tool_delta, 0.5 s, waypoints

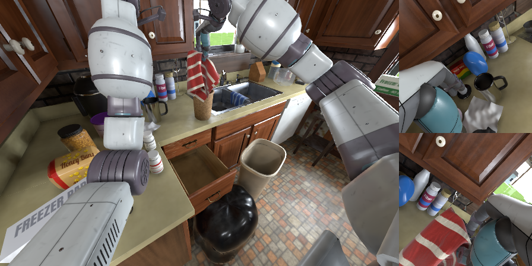R 21 120 750, 2 97 24, -36 -22 91, 0, tips 26 47 149, 29 77 152, 6 57 152. L -235 159 581, 0 100 0, 52 0 -86, 119, tips 21 13 152, 30 -130 154, 6 -130 154. Camera 1430, 0 62 78, 100 0 0

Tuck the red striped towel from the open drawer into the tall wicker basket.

R456592515496486494500t498507497i500497500m500495498 L500500499
